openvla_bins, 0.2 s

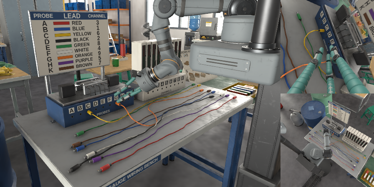R -100 19 1062, -78 48 39, -57 -81 -12, 27. Base. Camera 480, 0 -94 -33

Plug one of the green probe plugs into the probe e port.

120 131 117 128 94 116 53 128 128 128
